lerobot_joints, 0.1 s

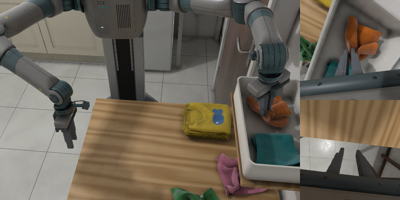R joints 102 28 -119 97 90 -63 -18, 658 -151 132, 13 -1 -99, 99 -7 13, 37. L joints 115 46 -112 55 95 -101 -145, 692 574 377, -5 19 -98, -50 84 19, 8. Torso joints 725. Base. Camera 1388 198 1184, -68 -2 -74, -2 100 -1
{"right_j1.pos": 101.6, "right_j2.pos": 28.2, "right_j3.pos": -118.7, "right_j4.pos": 97.1, "right_j5.pos": 89.9, "right_j6.pos": -63.1, "right_j7.pos": -17.9, "right_grip.pos": 29, "left_j1.pos": 114.9, "left_j2.pos": 46.2, "left_j3.pos": -111.6, "left_j4.pos": 54.7, "left_j5.pos": 94.6, "left_j6.pos": -101.1, "left_j7.pos": -145.1, "left_grip.pos": 6, "t1.pos": 725.1, "forward.pos": 0.0, "left.pos": 0.0, "turn_left.pos": 0.0}

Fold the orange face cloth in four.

{"right_j1.pos": 101.6, "right_j2.pos": 28.2, "right_j3.pos": -118.7, "right_j4.pos": 97.1, "right_j5.pos": 89.9, "right_j6.pos": -63.1, "right_j7.pos": -17.9, "right_grip.pos": 29, "left_j1.pos": 118.3, "left_j2.pos": 45.1, "left_j3.pos": -113.0, "left_j4.pos": 53.9, "left_j5.pos": 92.0, "left_j6.pos": -104.4, "left_j7.pos": -147.0, "left_grip.pos": 4, "t1.pos": 725.3, "forward.pos": 0.0, "left.pos": 0.0, "turn_left.pos": 0.0}
